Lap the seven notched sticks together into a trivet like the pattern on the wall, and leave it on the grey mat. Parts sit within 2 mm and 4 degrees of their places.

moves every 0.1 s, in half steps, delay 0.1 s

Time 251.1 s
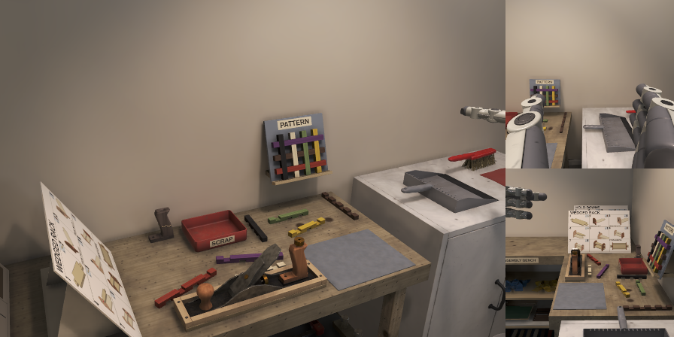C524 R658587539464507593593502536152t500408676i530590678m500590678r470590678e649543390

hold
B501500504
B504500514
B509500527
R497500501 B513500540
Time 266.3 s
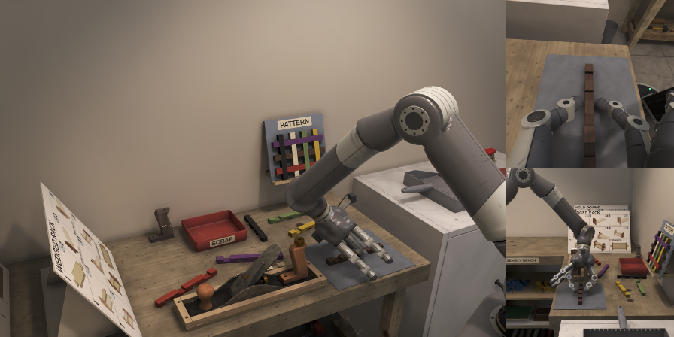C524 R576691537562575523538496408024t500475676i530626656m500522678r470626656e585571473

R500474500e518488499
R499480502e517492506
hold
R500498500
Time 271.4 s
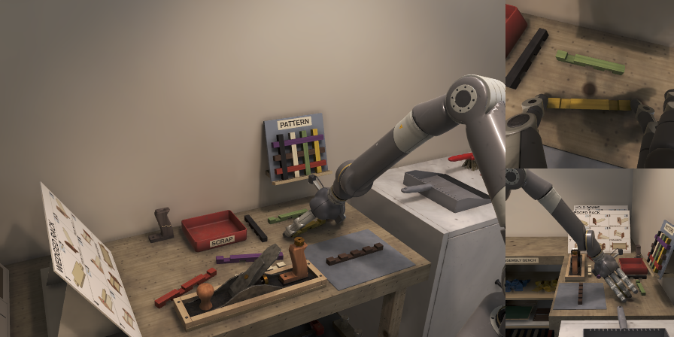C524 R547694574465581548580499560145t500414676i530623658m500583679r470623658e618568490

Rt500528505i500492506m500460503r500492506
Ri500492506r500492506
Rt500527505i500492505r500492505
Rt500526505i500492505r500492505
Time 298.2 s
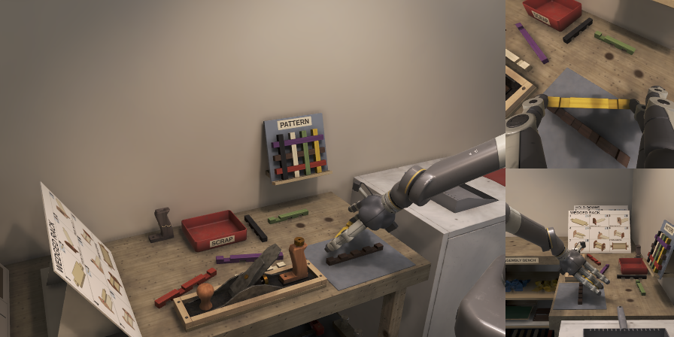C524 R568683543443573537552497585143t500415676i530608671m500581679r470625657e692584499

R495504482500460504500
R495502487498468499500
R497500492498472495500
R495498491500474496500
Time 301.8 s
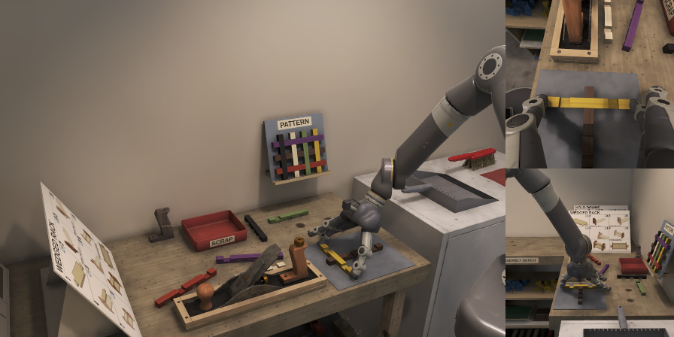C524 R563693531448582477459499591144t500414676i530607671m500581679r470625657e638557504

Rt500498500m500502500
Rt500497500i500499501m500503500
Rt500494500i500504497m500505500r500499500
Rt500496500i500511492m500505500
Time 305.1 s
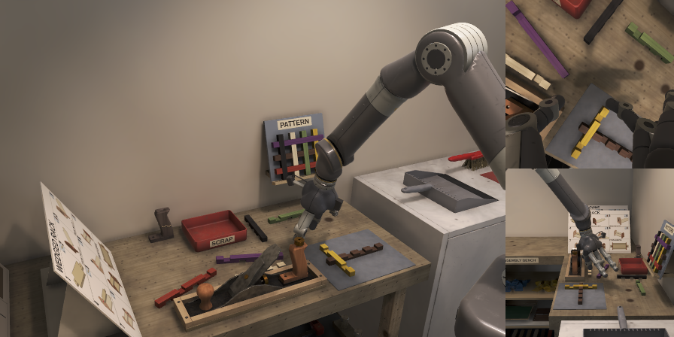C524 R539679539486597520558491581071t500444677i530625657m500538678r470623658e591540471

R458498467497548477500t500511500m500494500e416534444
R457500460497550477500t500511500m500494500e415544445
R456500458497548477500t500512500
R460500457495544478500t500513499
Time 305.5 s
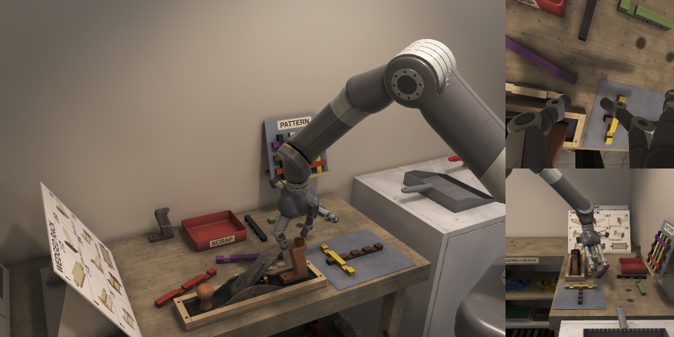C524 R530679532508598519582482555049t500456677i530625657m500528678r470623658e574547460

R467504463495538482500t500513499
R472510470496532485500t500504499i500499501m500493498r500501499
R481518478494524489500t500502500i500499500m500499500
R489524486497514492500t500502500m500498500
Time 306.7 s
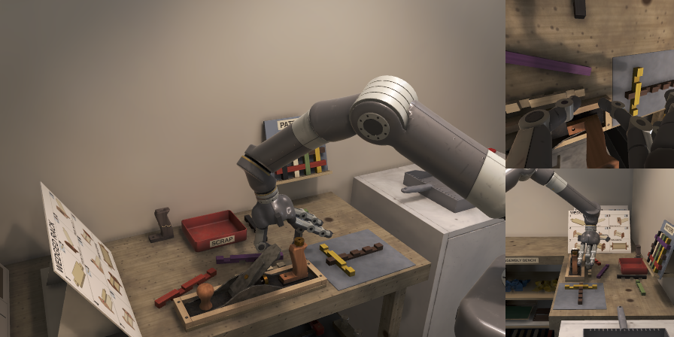C524 R523683522528596508592470527030t500472676i530624657m500525678r470624658e558563455

hold
R500508500r500502498
R503518499
R503524499
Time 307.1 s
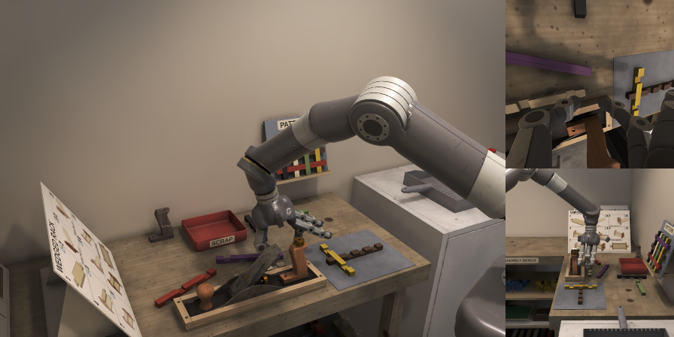C524 R523685522528596508592471527030t500472676i530625657m500525678r470623659e558564455

R501524498
R500520500r500503497
R500514500
R500508500
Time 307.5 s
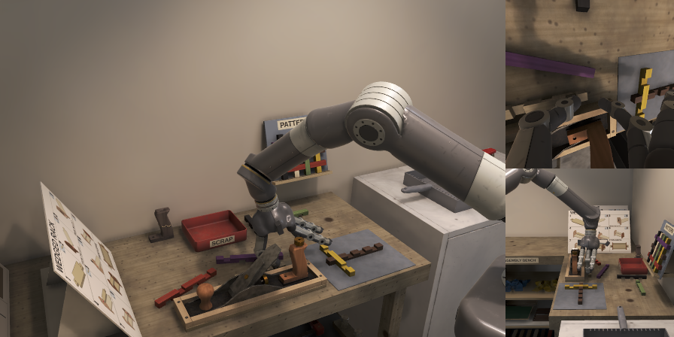C524 R523690522528596508592470527030t500472676i530625657m500525678r470623659e557566456

hold
hold
R512500508t500499500
R524500515
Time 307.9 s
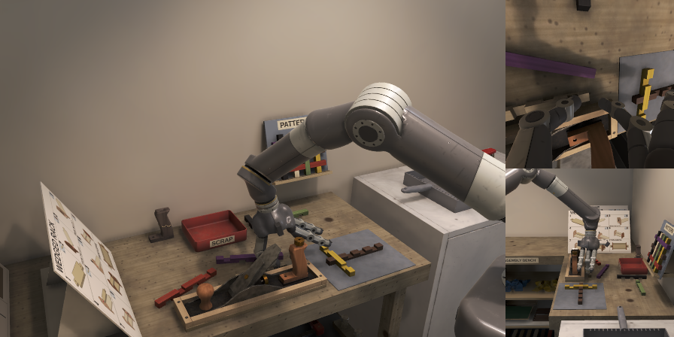C524 R523690522528596508592471527030t500472676i530625657m500525678r470622659e556567456

R530500521
R531500523
R533500524
R534500522
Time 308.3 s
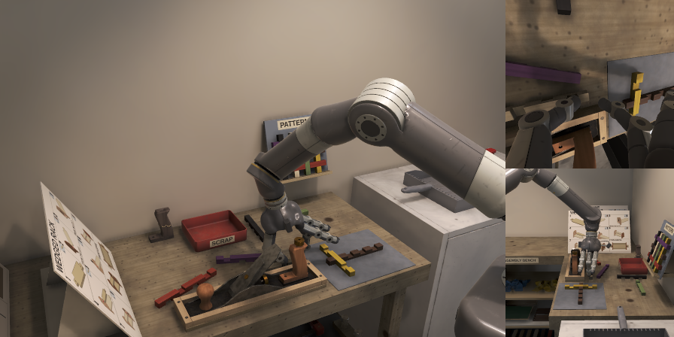C524 R529690527528596508592471527031t500472676i530625657m500525678r470622659e558565458

R529500518
R522500515
hold
R503500503
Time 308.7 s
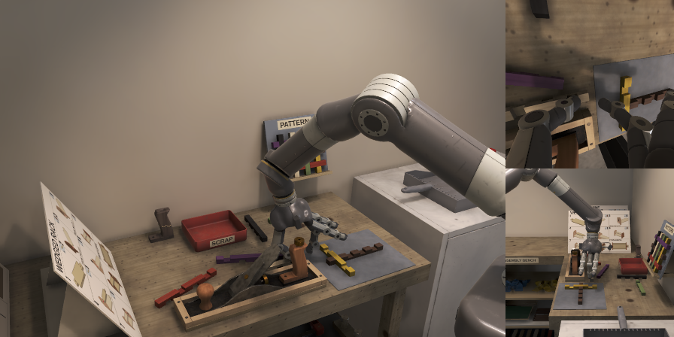C524 R535690531528596508592471527031t500472676i530625657m500526678r470622659e560564461

hold
hold
hold
R500480500t500490500m500509500
R495462496498498504500t500479499m500518500
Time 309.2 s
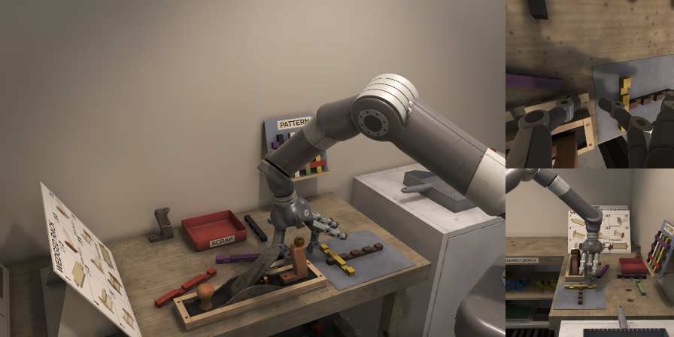C524 R535690531528596508592470527031t500471676i530625657m500526678r470622659e560564461

R478464481494492517500t500475499m500524500
R459480470491486529500t500474500m500526500
R449496477489484528500t500475500m500527500
R448508485491484524500t500475500m500527500
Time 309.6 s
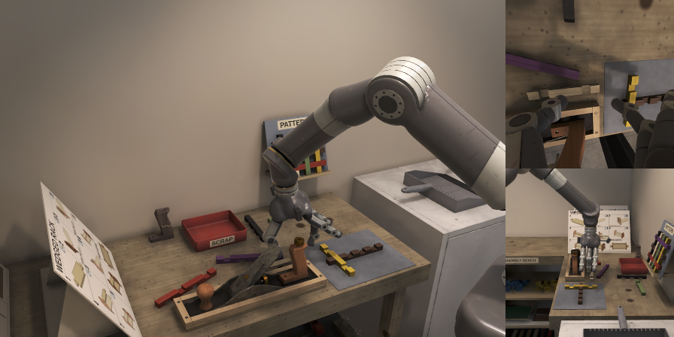C524 R529683526513599505593486535087t500444676i530625657m500554678r470622659e566556460

R456516491492488518500t500473500m500526500
R471516496494494513500t500477501m500522500
R486510498t500486501m500514499
hold
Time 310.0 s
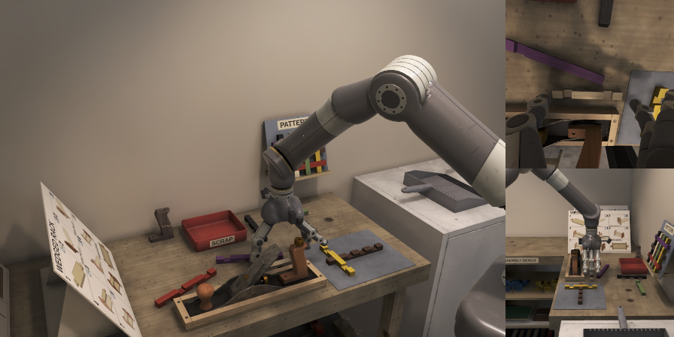C524 R520686525502600501591498542150t500414677i530625657m500587679r470622659e569556465

R500500500t500495499
hold
hold
hold
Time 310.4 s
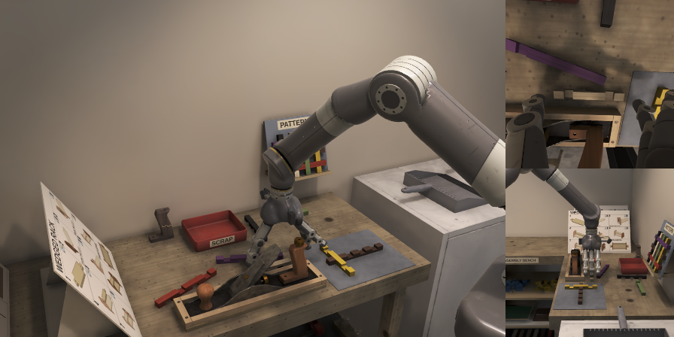C524 R520687525501600501591499542152t500408676i530625657m500590678r470622659e569556465

R502516501500498500500
R501532503
R501534503
R500526500
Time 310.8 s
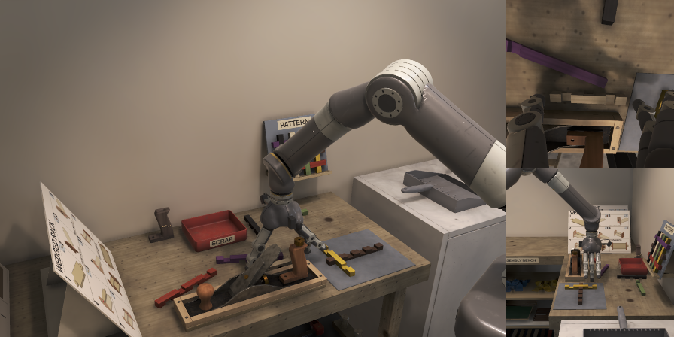C524 R520691525501600501590499543152t500407676i530625657m500590678r470622659e568558466

R501514498
hold
hold
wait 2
Rt500508500m500491500r500502498
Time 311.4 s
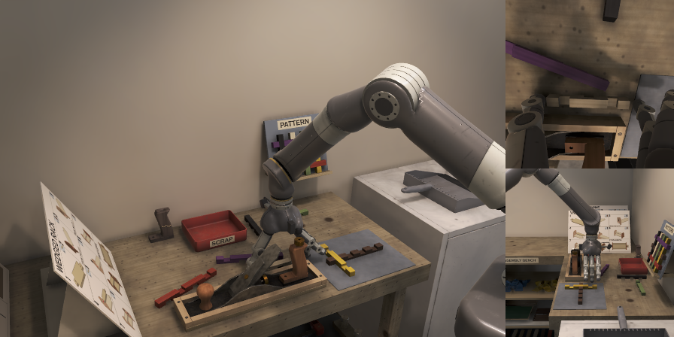C524 R520694525501600501590499543152t500407676i530625657m500590678r470622659e567560467

Rt500512500m500488500
Rt500511500m500489500
Rt500504501m500494502
Rt500509505i500497503m500477506r500499500
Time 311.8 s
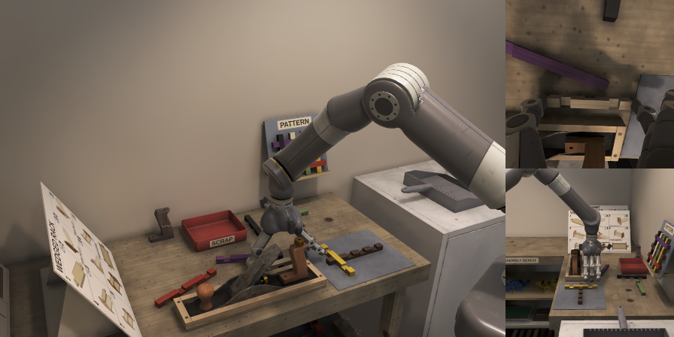C524 R520694525501600501590499543146t500415675i530625657m500584677r470621660e567560467

Rt500520506i500493506m500461506r500496503
Rt500525507i500491508m500459505r500494505
Rt500529505i500492506m500460503r500495504
Ri500492506r500496503
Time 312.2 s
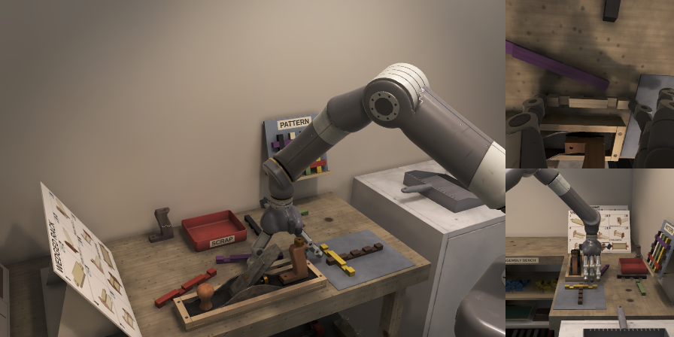C524 R520694525501600501590499543144t500413677i530618663m500580679r470613666e567560467

Ri500494505r500496503
Rt500527505m500459503
Ri500505496r500505496
Ri500508494r500505496
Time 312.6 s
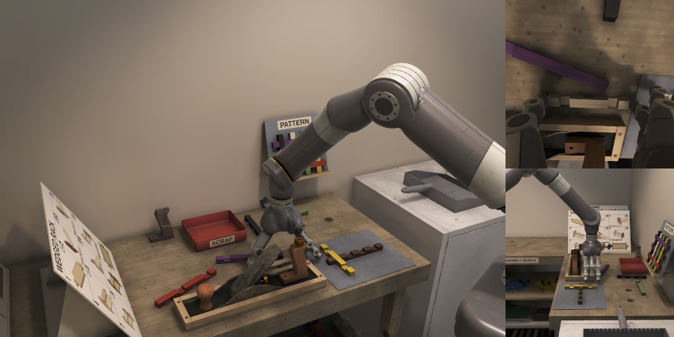C524 R520694525501600501590499543143t500414677i530609670m500581679r470610669e567560467

Ri500510493r500505496
Ri500510492r500505496
Ri500509493
Ri500507493
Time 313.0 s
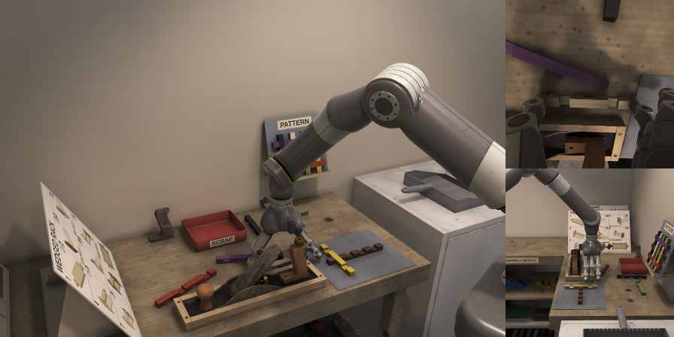C524 R520694525501600501590499543143t500414677i530620661m500581679r470611668e567560467

hold
hold
hold
hold
R503480503500498500500
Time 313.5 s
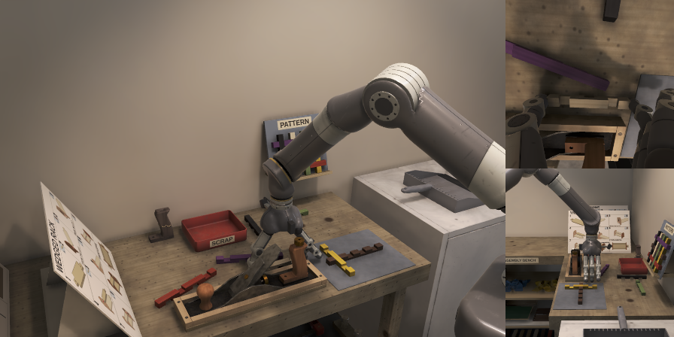C524 R520694525501600501590499543143t500414677i530621660m500581679r470611668e567560467

R510458507500492500500
R530446521501480498500
R548448533501466498500
R564456547501456498500
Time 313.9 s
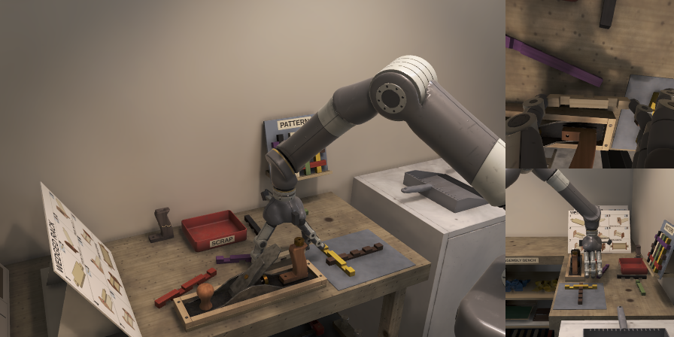C524 R523686527502600501587498550143t500414677i530621660m500581679r470611668e571555467

R575468552501450498500
R578480551501446498500e558476538
R577488544499446497500
R575496533499446497500
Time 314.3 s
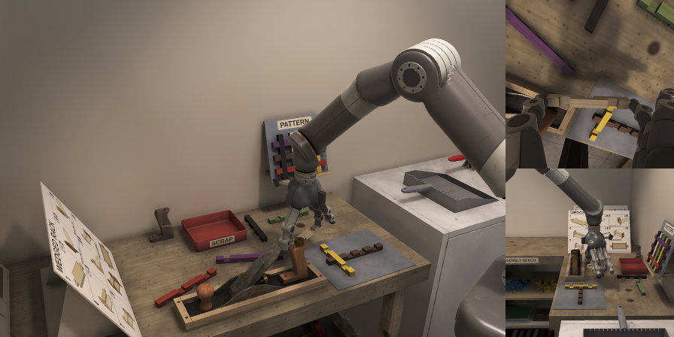C524 R539679538502600503562496579143t500414677i530621660m500581679r470612668e583548473

R574502521500446500500
R573506509500446500500
R572508502500446500500
R571512495498446499500
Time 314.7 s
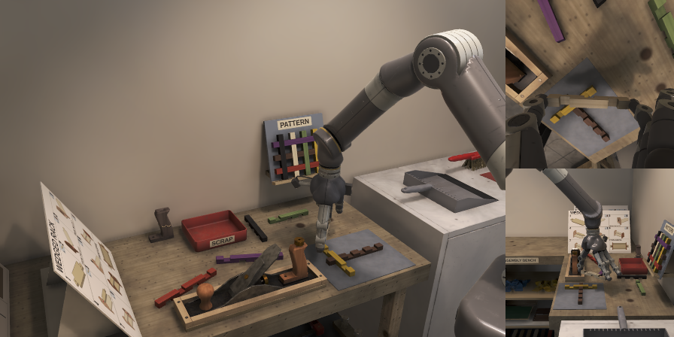C524 R555679543501600504523496597143t500414677i530621660m500581679r470612668e594544478

R570514492498448499500
R564512490498452499500
R558510489496456498500
R546512490496462498500
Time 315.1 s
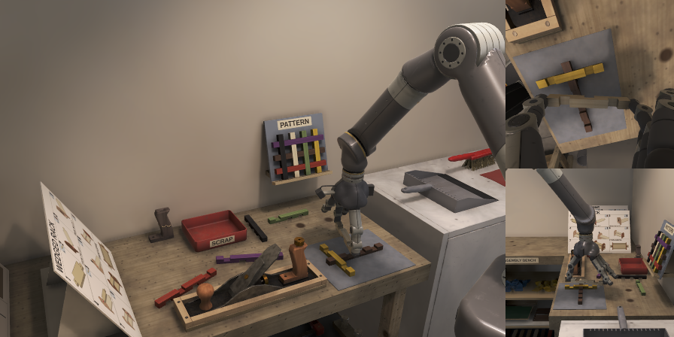C524 R571682541500600503483497598143t500414677i530621660m500581679r470612668e605540481

R537518491497470501500
R527522495498480499500
R514522498498490499500
R504516500500496500500
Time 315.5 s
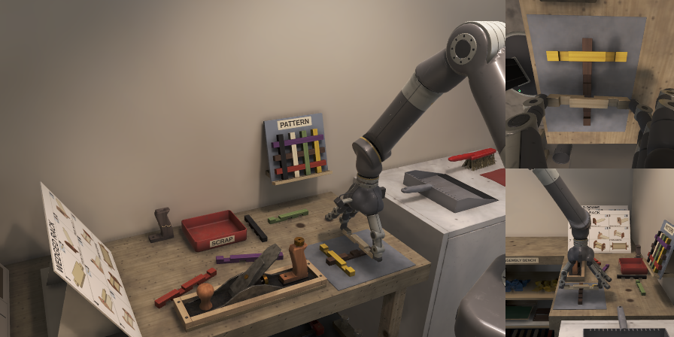C524 R579685539500600501460499591143t500414677i530621660m500581679r470612668e611540484

hold
R503498499500500500500
R500498500
hold
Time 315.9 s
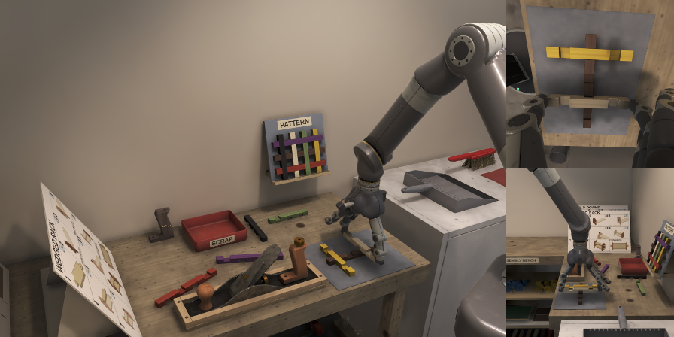C524 R580687539499600501457499591143t500414677i530621660m500581679r470612668e611541485

hold
hold
R503502499
R504506500499500502500
R506508501
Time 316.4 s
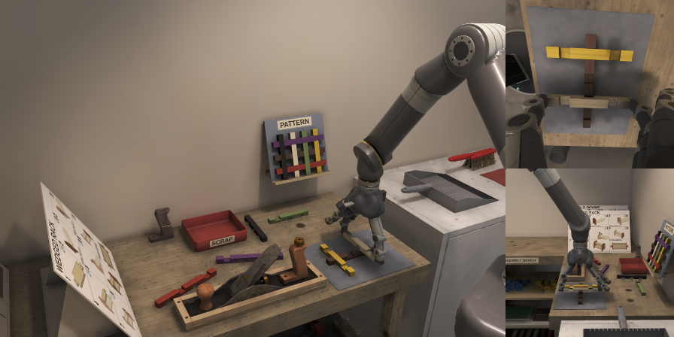C524 R580688539499600501458499591143t500414677i530621660m500581679r470612668e611541485

R504510502499498502500
R500510500
R498510499
R500512500
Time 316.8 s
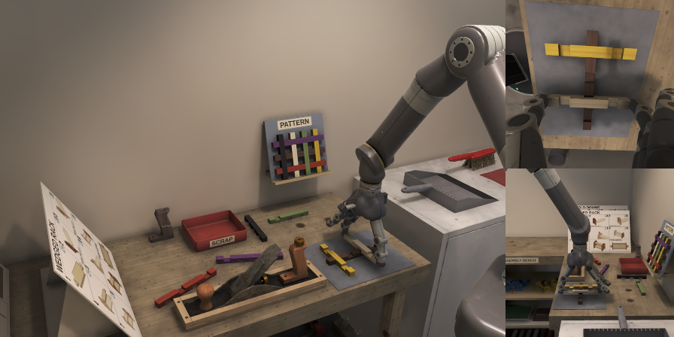C524 R581690540498600500457499590143t500414677i530621660m500581679r470612668e612542487

R500512500
R500510500
R500508500
R500506500
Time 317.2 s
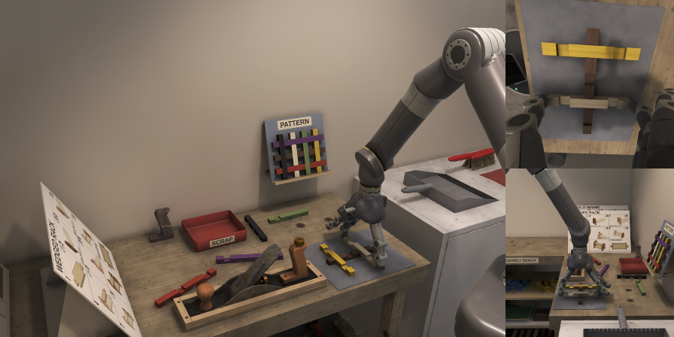C524 R581692540498600500457499590143t500414677i530621660m500581679r470612668e611544488

hold
hold
hold
hold
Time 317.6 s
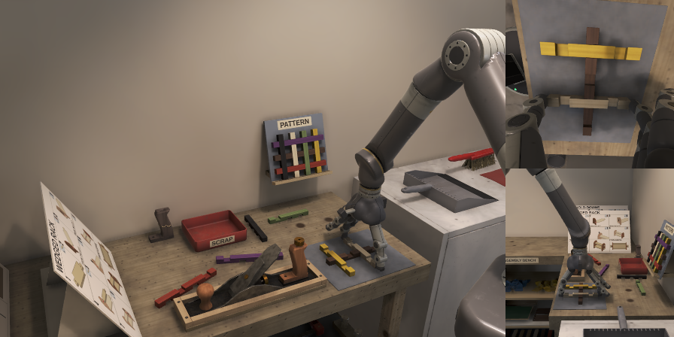C524 R581693540498600500457499590143t500414677i530621660m500581679r470612668e611544489

Rt500513504i500503498m500479504r500503498
Rt500499500i500501500m500500501r500501500
Rt500499500m500501500
Rt500498500i500499501m500502500
Rt500497500m500503500
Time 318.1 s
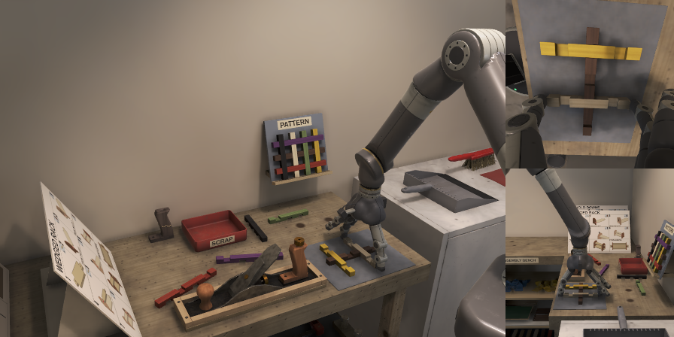C524 R581693540498600500457499590148t500412676i530622660m500583679r470612668e611544489

Rt500497501i500501499m500506500r500502499
Rt500497500i500503498m500506500r500508494
Ri500503497r500509493
R500496500i500503497
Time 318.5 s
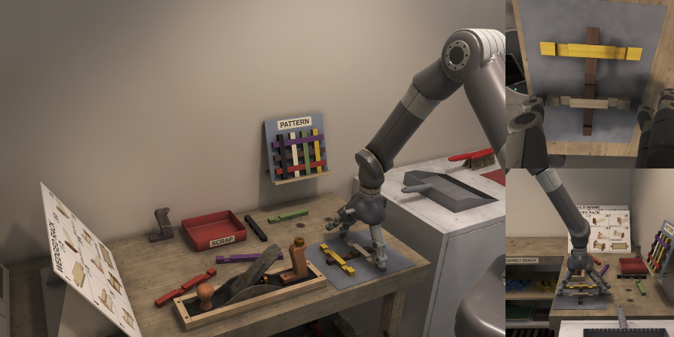C524 R581693540498600500457499590152t500408676i530622660m500590678r470617664e611544489

R500490500r500505495
R500482500r500504496
R500476500r500504496
R500472500r500503497
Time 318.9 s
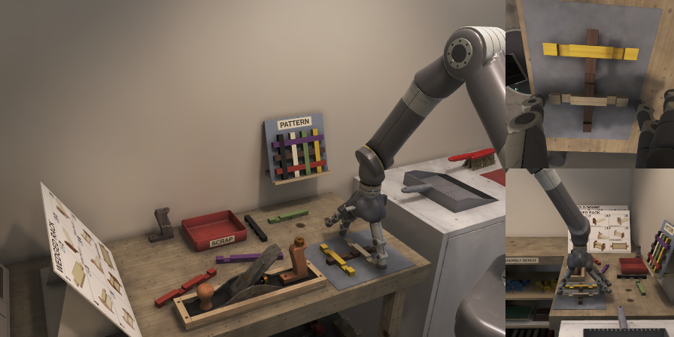C524 R581690540498600500457499590152t500408676i530624657m500591678r470620661e612543488

R501474498
R500482500
Rr500503497
R500500500r500503497
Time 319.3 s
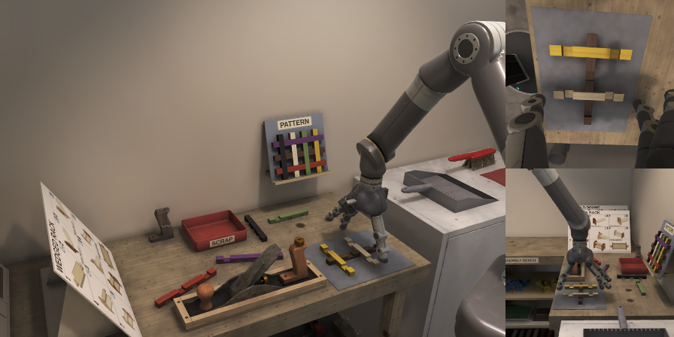C524 R581685539498600500457499590152t500408676i530624657m500591678r470618663e613540485

Rr500503497
hold
Rr500505496
Rr500506495
Rr500506495
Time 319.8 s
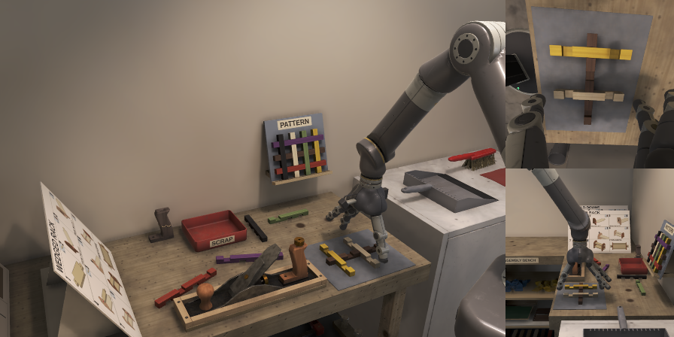C524 R581686539498600500457499590152t500408676i530624657m500591678r470616664e613540485

Rr500505496
R494490499t500508500m500492500r500506495
R485476500499500502500t500512500m500488500
R462470500497496505500t500511499m500490499
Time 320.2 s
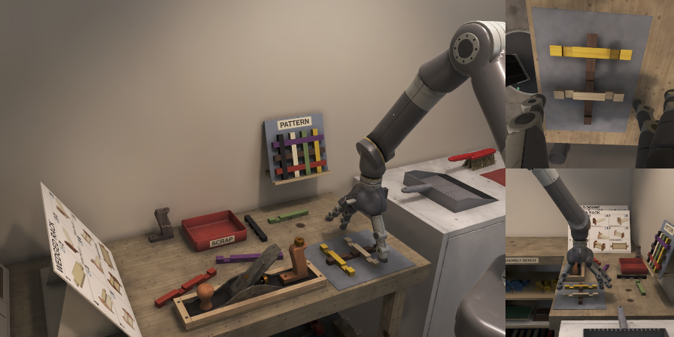C524 R580685539498600500457499590152t500410677i530624657m500588679r470622659e613540484

R436476501495494511500t500508499m500490499
R416488501494492513500t500507499m500489499
R405496500495490515500t500507500m500489500
R400500498495492515500t500507500m500488500
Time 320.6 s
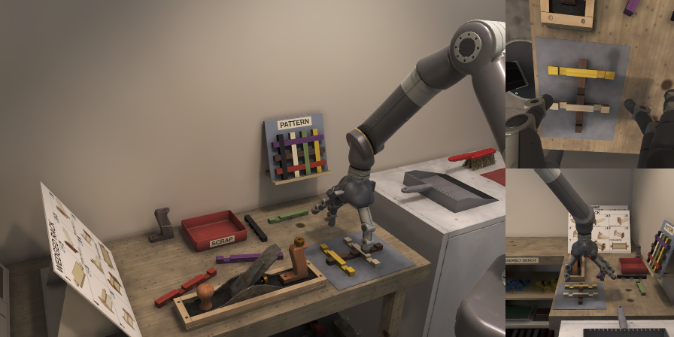C524 R567680540492600497453499588126t500423676i530624657m500572678r470623658e612540485

R400498498493492515500t500507500m500487500
R400498493492490516500t500507500m500488500
R403498491492490516500t500508499m500488500
R405498487492492516500t500509499m500488500
